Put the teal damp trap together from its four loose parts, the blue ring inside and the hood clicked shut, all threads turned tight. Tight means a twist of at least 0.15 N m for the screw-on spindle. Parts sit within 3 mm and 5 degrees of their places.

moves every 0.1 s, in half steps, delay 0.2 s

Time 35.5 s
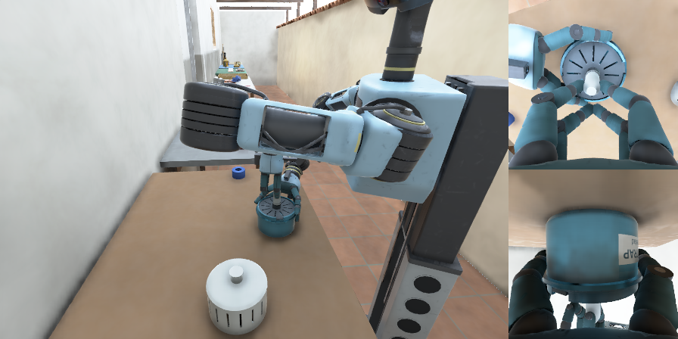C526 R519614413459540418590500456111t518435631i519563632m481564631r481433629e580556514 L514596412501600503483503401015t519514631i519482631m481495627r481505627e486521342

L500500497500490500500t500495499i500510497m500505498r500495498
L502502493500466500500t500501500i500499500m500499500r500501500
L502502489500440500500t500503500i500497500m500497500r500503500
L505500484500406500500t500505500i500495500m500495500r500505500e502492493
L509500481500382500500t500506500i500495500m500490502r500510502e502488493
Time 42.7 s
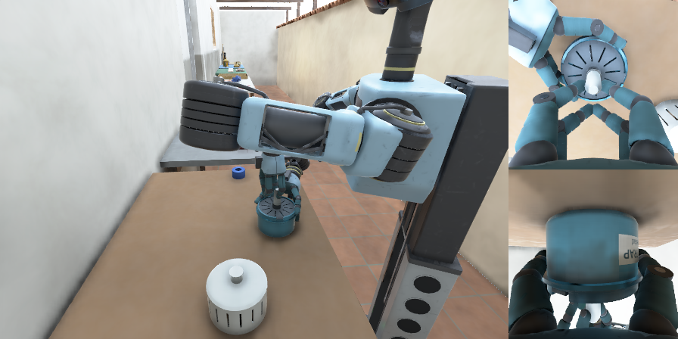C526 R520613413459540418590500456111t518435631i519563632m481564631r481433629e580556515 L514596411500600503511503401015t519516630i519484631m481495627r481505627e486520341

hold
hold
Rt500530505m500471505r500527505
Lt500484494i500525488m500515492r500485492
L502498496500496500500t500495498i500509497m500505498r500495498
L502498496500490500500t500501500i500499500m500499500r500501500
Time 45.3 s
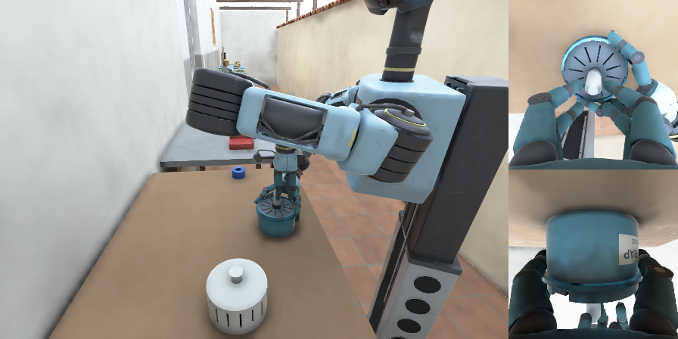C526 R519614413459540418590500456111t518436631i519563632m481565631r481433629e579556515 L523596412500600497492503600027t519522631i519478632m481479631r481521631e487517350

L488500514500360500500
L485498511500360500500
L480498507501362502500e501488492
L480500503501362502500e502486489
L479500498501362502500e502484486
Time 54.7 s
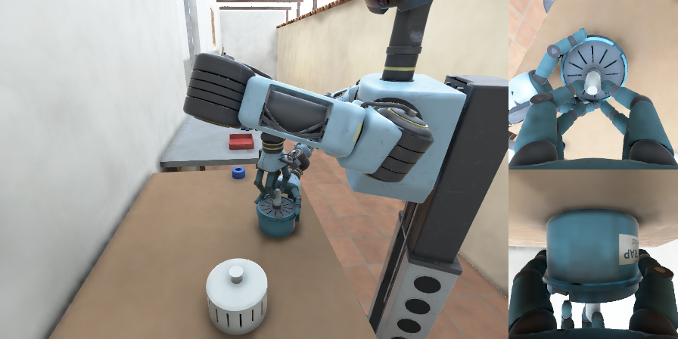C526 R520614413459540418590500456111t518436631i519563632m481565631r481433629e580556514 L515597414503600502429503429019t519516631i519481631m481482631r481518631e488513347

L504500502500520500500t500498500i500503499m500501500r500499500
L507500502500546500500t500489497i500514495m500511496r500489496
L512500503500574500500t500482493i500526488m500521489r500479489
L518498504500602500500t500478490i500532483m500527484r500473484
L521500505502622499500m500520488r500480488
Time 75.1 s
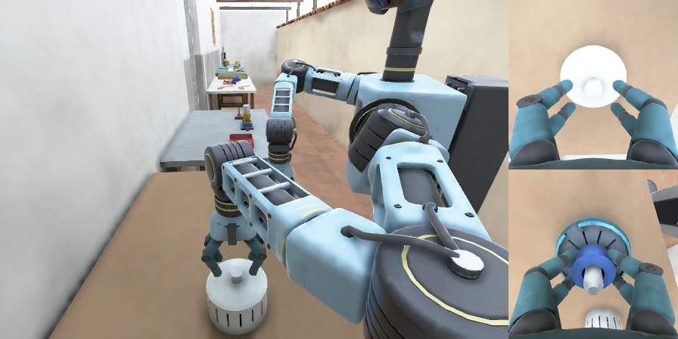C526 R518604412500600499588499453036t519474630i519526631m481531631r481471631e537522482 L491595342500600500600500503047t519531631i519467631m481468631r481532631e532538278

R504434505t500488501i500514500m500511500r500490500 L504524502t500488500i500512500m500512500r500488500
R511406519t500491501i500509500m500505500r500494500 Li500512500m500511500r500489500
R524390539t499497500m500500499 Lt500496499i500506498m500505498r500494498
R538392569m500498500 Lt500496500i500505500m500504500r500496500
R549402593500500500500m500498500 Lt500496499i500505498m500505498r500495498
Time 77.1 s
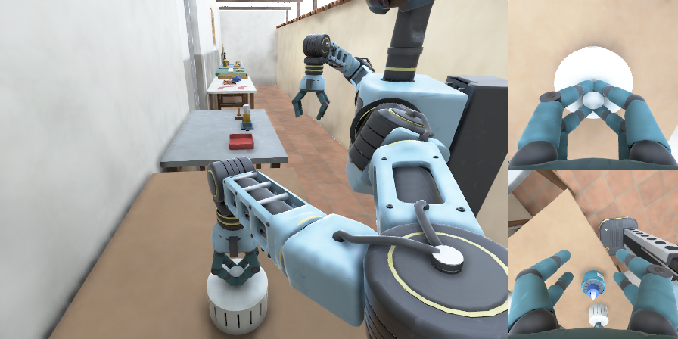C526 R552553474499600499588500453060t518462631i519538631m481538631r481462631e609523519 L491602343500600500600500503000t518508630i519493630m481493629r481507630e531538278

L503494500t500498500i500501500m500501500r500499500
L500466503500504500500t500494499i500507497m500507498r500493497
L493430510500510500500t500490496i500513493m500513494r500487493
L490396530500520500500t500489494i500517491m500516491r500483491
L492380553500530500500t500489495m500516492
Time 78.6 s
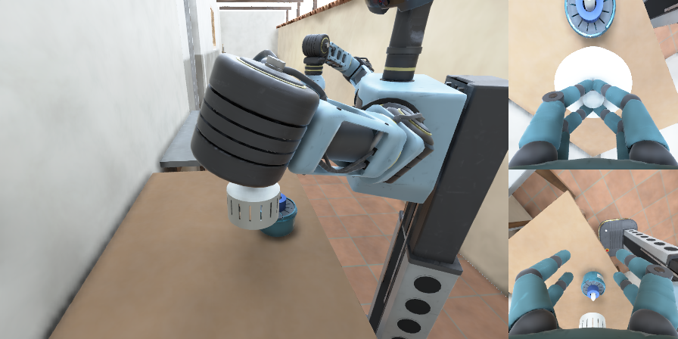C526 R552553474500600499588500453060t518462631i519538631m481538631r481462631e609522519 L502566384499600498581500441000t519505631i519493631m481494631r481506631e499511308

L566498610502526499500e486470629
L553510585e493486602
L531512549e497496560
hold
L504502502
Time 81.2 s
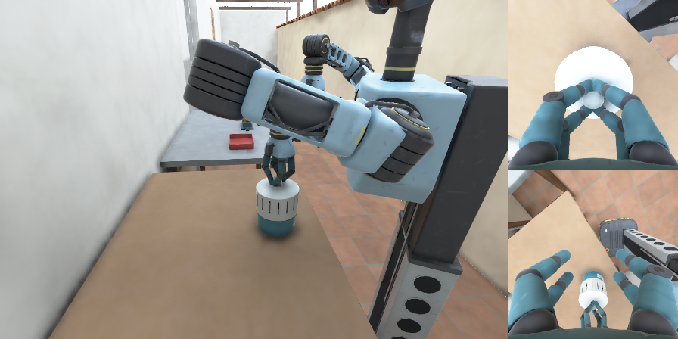C526 R552553474500600499588500453060t518462631i519538631m481538631r481462631e609523519 L518586412499600501563502423000t519505631i519494631m481494631r481505631e489509344

L500526497
L500528497
L502528499
hold
L502520499
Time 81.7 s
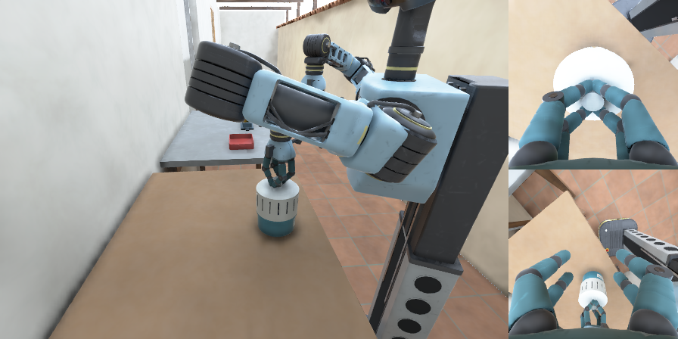C526 R553553474500600499588500453060t518462631i519538631m481538631r481462631e609522519 L519587412498600502563503423000t519504631i519494631m481494631r481504631e489510345

L502510499
L502502499
L502494499
L502486499
L502482499r500481489
L503482498
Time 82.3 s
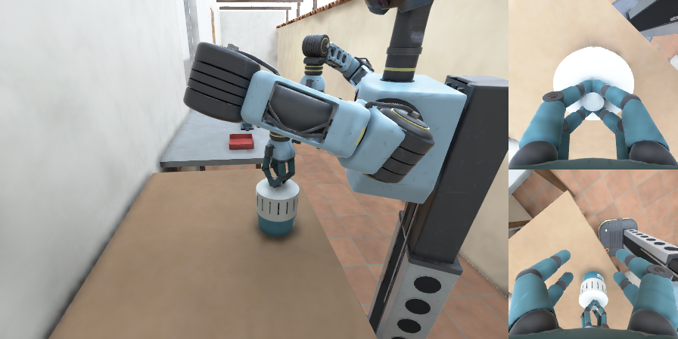C526 R552553474500600499588499453060t518462631i519538631m481538631r481462631e609523519 L518587412499600501563502423000t519504631i519494631m481494631r481505631e489510345

hold
hold
L500498497
hold
hold
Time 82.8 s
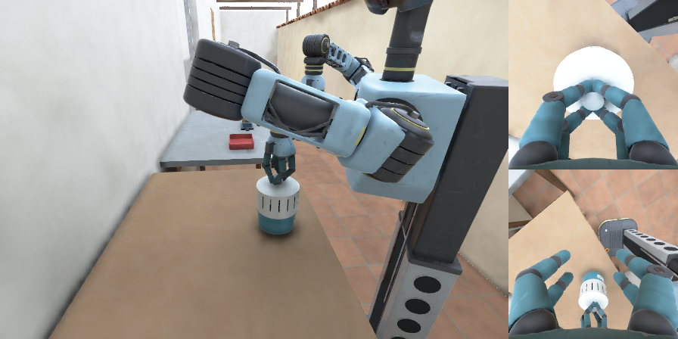C526 R552553474500600499588500453060t518462631i519538631m481538631r481462631e609523519 L519585412499600501563502423000t519504631i519494631m481494631r481505631e489509344

hold
hold
L502504496
L500508497
L500510497
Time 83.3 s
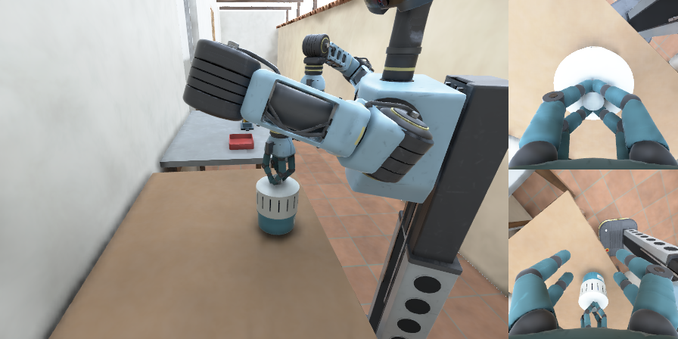C526 R552553474500600499588500453060t518462631i519538631m481538631r481462631e609523519 L518585412499600501563502423000t519504631i519494631m481494631r481505631e489509344

L502508499
hold
L503498498
hold
hold
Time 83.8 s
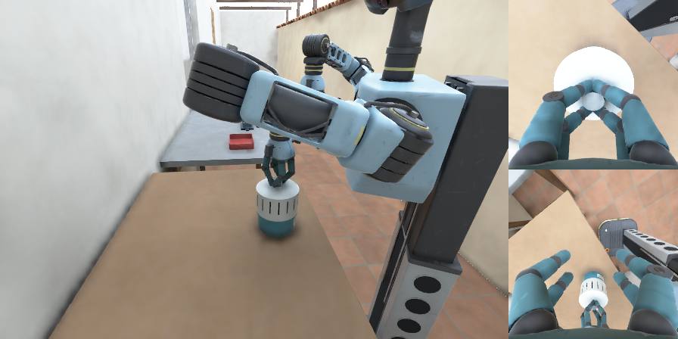C526 R552553474500600499588500453060t518462631i519538631m481538631r481462631e609523519 L518587412499600501563502423000t519504631i519494631m481494631r481505631e489510345

hold
hold
L500498497
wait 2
L502500496t499491495i500516491m500516491r500485491
Lt499508500i500497498m500497498r500504498
L503498498t499527501i500476501m500476501r500525501
Lt500531501i500468501m500468501r500532501
L500494497t500526500i500469500m500471501r500530501e503494500
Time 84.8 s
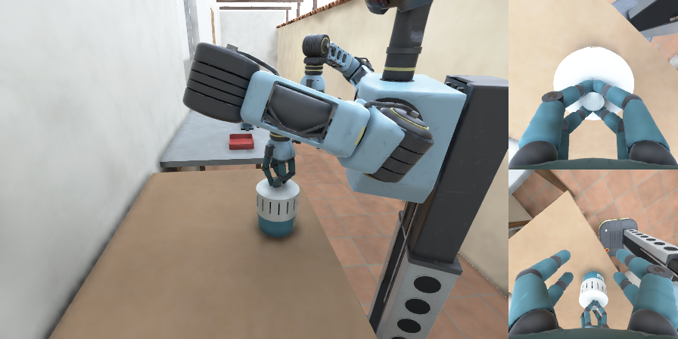C526 R552553474500600499588500453060t518462631i519538631m481538631r481462631e609523519 L519587412499600501563502423000t519508631i519493630m481493630r481507630e489510344

L500490497i500483499m500483499r500517499e503490498
L500464497m500493499r500507499e507482490
L505432496i500499500e511472485
L520396490e518458477
L540378483e524450475
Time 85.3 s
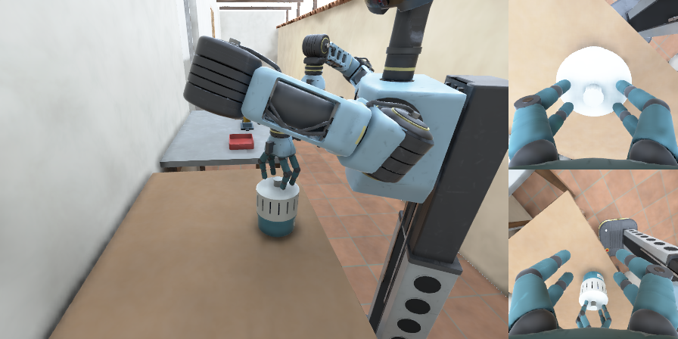C526 R552553474500600499588499453060t518462631i519538631m481538631r481462631e609523519 L519583412499600501563502423060t518538631i519462631m481462631r481538631e490508344

L560390473e526452481
L568416470e523460488
L549452476
hold
hold
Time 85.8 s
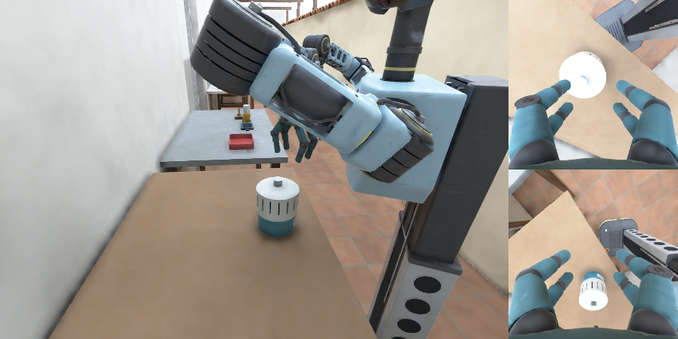C526 R552553474500600499588500453060t518462631i519538631m481538631r481462631e609523519 L528561408498600502563503423060t518539631i519462631m481462631r481538631e495498339

hold
hold
hold
hold
hold
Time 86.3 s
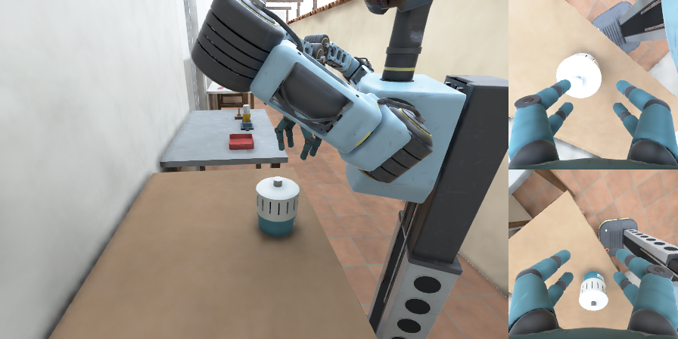C526 R552553474500600499588499453060t518462631i519538631m481538631r481462631e609523519 L530560407499600501563502423060t518539631i519462631m481462631r481538631e495497339

hold
hold
hold
hold
hold
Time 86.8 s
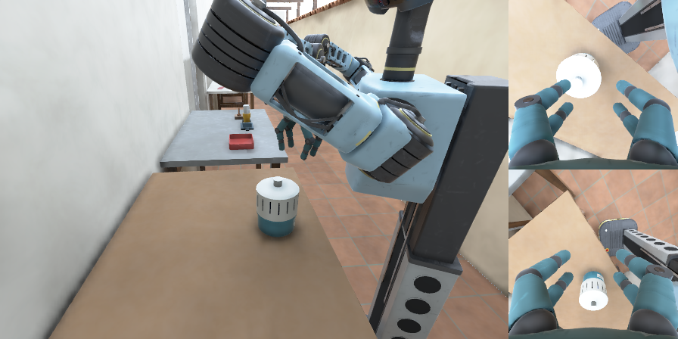C526 R552553474500600499588500453060t518462631i519538631m481538631r481462631e609523519 L530560407499600501563502423060t518539631i519462631m481462631r481538631e495497339

hold
hold
hold
hold
hold
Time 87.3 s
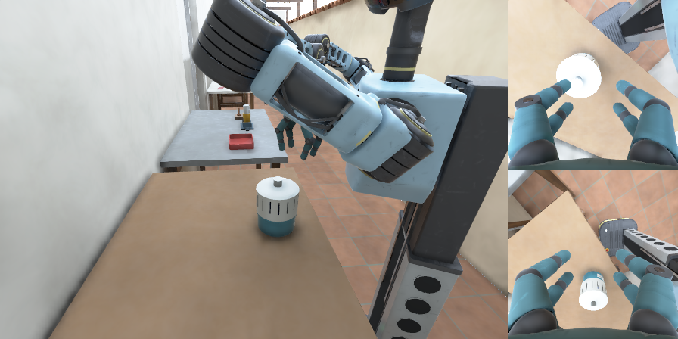C526 R552553474500600499588500453060t518462631i519538631m481538631r481462631e609523519 L530560407499600501563502423060t518539631i519462631m481462631r481538631e495497339

done
